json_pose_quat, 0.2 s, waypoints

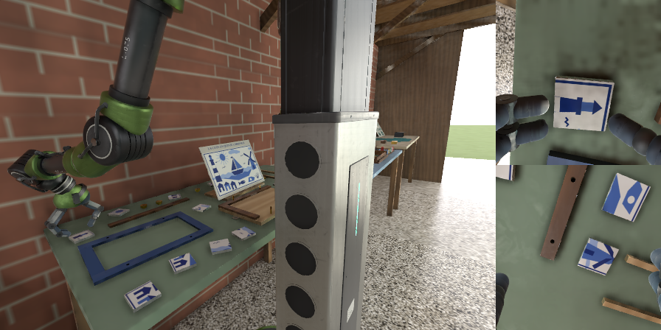R 304 -605 122, 0 0 -100, 90 45 0, 126, tips 0 -75 146, 12 74 147, -12 74 147. L 548 330 24, 0 0 -100, 10 -100 0, 48, tips 0 33 129, 12 -32 130, -12 -32 130. Base. Camera -294 455 358, 65 -73 -21, -75 -66 -3
{"right": {"position": [0.304, -0.605, 0.122], "rotation": [0.000, 0.526, 0.850, -0.001], "gripper": 0.126, "thumb": [0.000, -0.075, 0.146], "index": [0.012, 0.074, 0.147], "middle": [-0.012, 0.074, 0.147]}, "left": {"position": [0.548, 0.330, 0.024], "rotation": [0.000, -0.999, -0.050, 0.000], "gripper": 0.048, "thumb": [0.000, 0.033, 0.129], "index": [0.012, -0.032, 0.130], "middle": [-0.012, -0.032, 0.130]}, "base": [0.000, 0.000, 0.000]}

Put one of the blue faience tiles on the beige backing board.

{"left": {"position": [0.548, 0.328, 0.014]}}
